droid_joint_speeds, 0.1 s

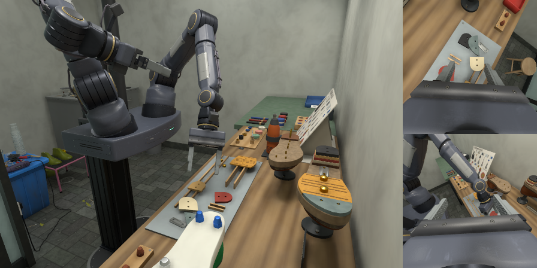R joints 38 -11 0 122 47 84 65, 317 -221 1203, 35 85 -41, 90 -42 -11, 110. L joints -32 63 2 93 27 13 124, 444 -188 904, 11 -54 -83, -89 -42 15, 71. Torso joints 582. Base. Camera 728 -788 1249, -41 85 -33, 90 43 -2

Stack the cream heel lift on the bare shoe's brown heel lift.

[0.00, 0.00, 0.01, 0.00, 0.00, -0.01, 0.01, 0.00, 0.10, 0.52, 0.33, -0.10, 0.12, -0.59, -0.05, 0.35, -0.001, 0.000, 0.000, 0.00]
